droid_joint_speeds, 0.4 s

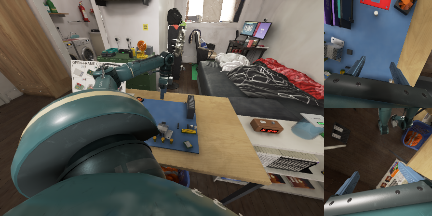R joints 114 67 -81 123 -65 109 -119, 329 -268 295, 1 1 -100, 0 100 1, 110. L joints 55 80 -49 83 84 -101 -46, 395 548 129, -8 0 -100, 72 69 -6, 70. Torso joints 380. Base. Head 57 40. Camera 76 71 497, 42 64 -64, 84 -54 0

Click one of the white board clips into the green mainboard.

[0.00, 0.00, 0.00, 0.00, 0.00, 0.00, 0.00, 0.00, -0.06, -0.46, 0.50, -0.02, -0.36, -0.29, -0.06, 0.36, 0.001, 0.000, 0.000, 0.000, 0.00, 0.00]
